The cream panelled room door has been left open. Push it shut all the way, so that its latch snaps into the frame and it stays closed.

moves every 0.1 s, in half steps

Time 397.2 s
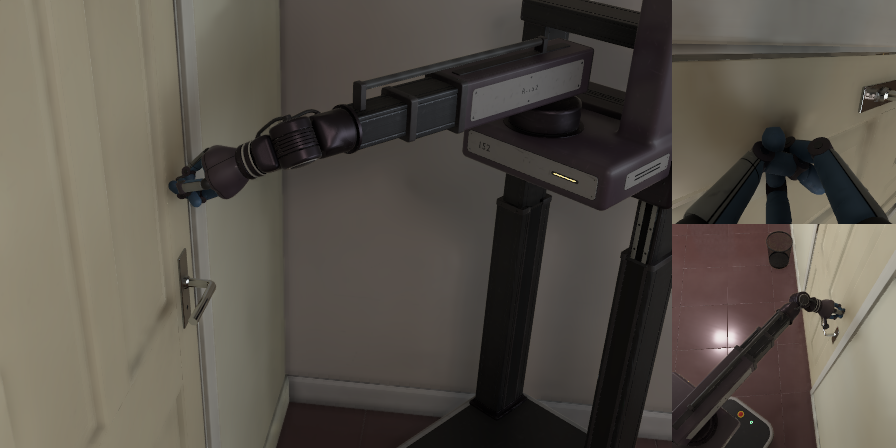C528 R432665587413546519526576440033t500533597i483497622m515482606e504637590

R475510503t500478532i520504407m490513419
R485510501t500477531i520505407m490513421
R504510498t500477531i520504408m487514420
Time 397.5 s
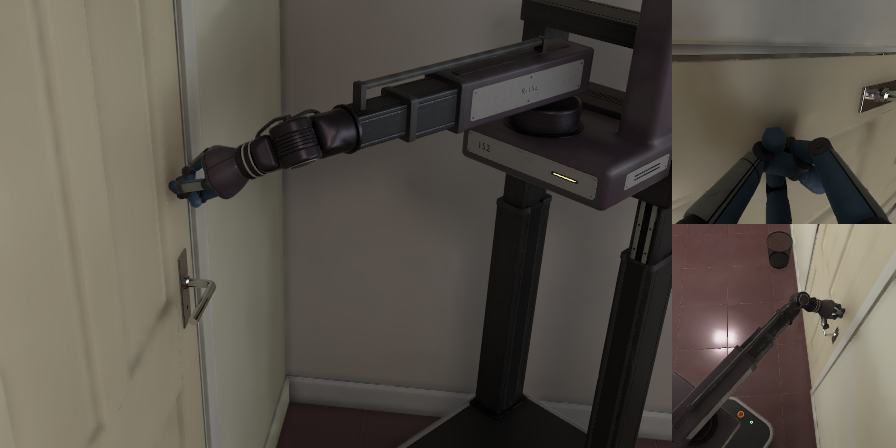C528 R432665587413546519527576440033t500533597i483497622m515482606e504637590

R529508495t500473533i521505407m491513419
R562508491t500476534i520504407m491513422
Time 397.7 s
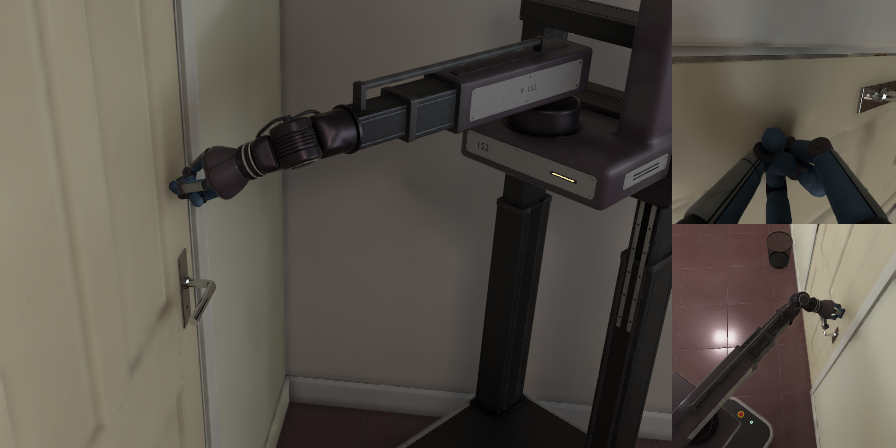C528 R433665587414546520527576440033t500532595i483496623m515482606e505637590

R594504484t500480532i520505406m487514420
R618502482i520504407m491513419
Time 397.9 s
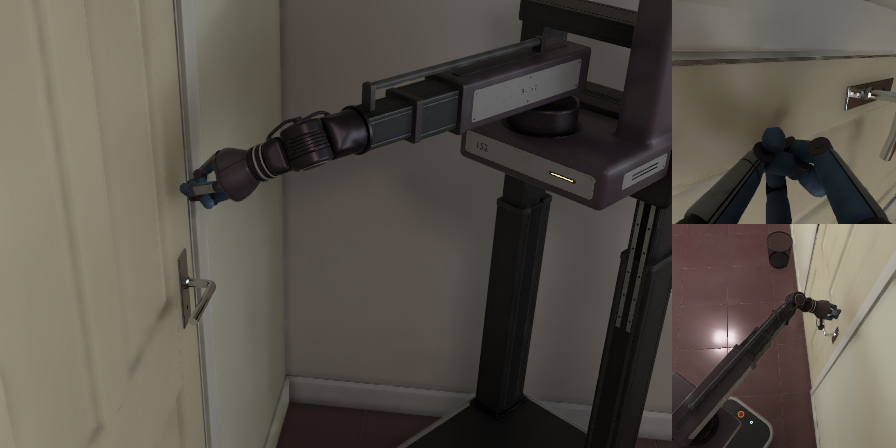C528 R439666586414547520527575440033t500532595i483496623m515482606e511637590

R622502482i520505406m488514420
R614502484t500479532i520504407m490513421
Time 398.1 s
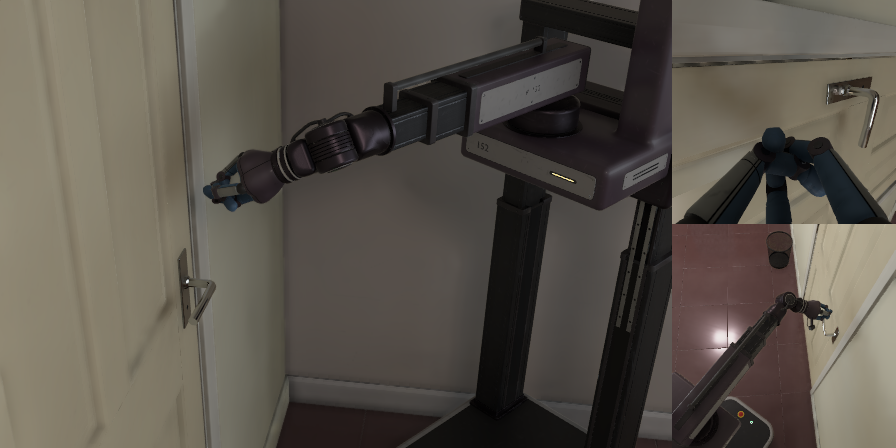C528 R449666584414547520527575440033t500532595i483496623m515482606e521637589

R600500486i520505406m489514420
R577500490t500479531i519504407m488514420
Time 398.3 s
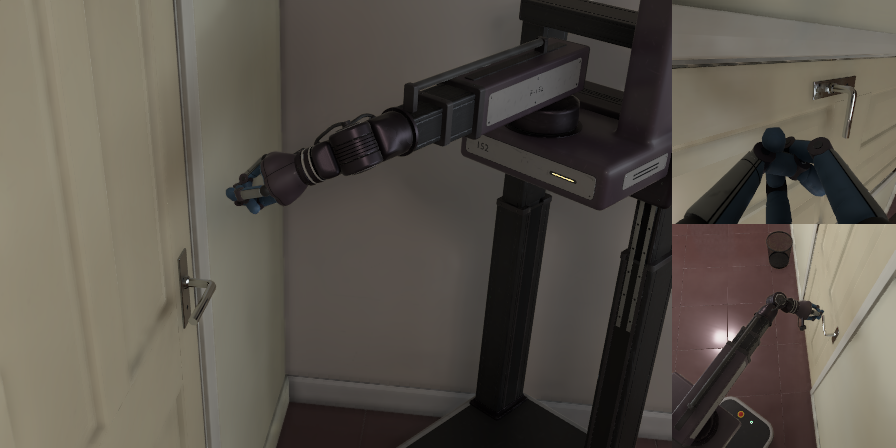C528 R457666583414547520527575440033t500533596i483496623m515482606e529637588

R552500493t500479532i520505406m490513421
R528500498t500479531i519504407m489514420
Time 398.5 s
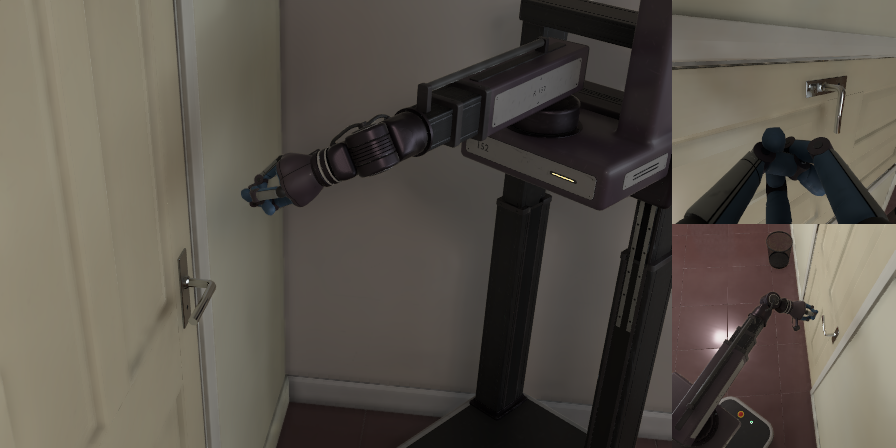C528 R464666582414547520527575440033t500533596i483496623m515482606e533637588

R513500500i520505406m488514419
Rt500479530i518504407m491513421
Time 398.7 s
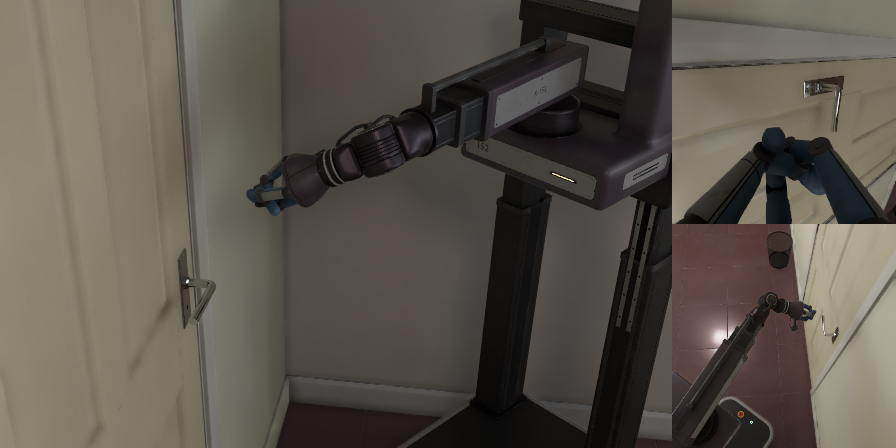C528 R465666582414547520527575440033t500533597i483496623m515482606e535637588

Rt500475533i521506406m489514420
R500500500t500478532i518504408m488514419
Rt500477531i521506406m489514421
Rt500478530i515502409m492513421
Rt500462541i497491428m510501439
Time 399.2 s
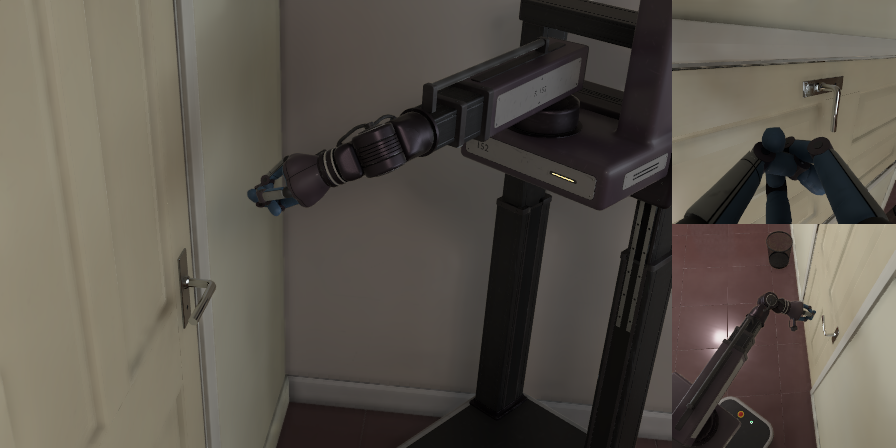C528 R466666582414547520527575440033t500533596i483496623m515482606e535637588

Rt500439550i488486470m518493481
Rt500406551i509498514m497503529
